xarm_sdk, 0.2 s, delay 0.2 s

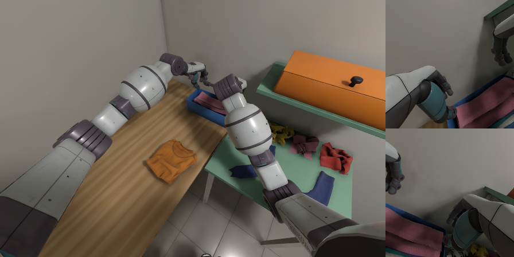R 739 -296 182, 25 -16 -95, 64 -71 29, 30, tips 21 33 153, 30 83 155, 6 83 155. L 885 -144 186, 17 -25 -95, -68 67 -30, 30, tips 21 -33 153, 29 -84 154, 6 -83 154. Base. Head -7 51. Camera 156 -9 694, 62 -8 -78, -12 -99 0
right.set_servo_cartesian([739.2, -296.0, 181.6, 163.2, -4.1, 43.0])
right.set_gripper_position(215)
right.move_thumb(21.4, 32.8, 153.4)
right.move_index(29.7, 83.2, 154.9)
right.move_middle(6.1, 83.3, 154.6)
left.set_servo_cartesian([884.8, -143.5, 186.4, -162.7, -3.4, -135.8])
left.set_gripper_position(215)
left.move_thumb(21.1, -32.9, 153.1)
left.move_index(29.4, -83.5, 154.2)
left.move_middle(5.8, -83.1, 154.3)
base.move(0.0, 0.0, 0.0)
head.move(-7.0, 51.2)

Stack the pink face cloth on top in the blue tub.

right.set_servo_cartesian([732.0, -290.3, 190.0, 161.9, -3.7, 44.3])
right.set_gripper_position(358)
right.move_thumb(21.3, 21.2, 153.4)
right.move_index(29.7, 94.8, 154.9)
right.move_middle(6.1, 95.0, 154.6)
left.set_servo_cartesian([877.9, -137.3, 195.6, -161.4, -3.1, -134.7])
left.set_gripper_position(382)
left.move_thumb(21.1, -19.8, 153.2)
left.move_index(29.4, -96.1, 154.2)
left.move_middle(5.7, -96.3, 154.3)
base.move(-0.1, 0.0, 0.0)
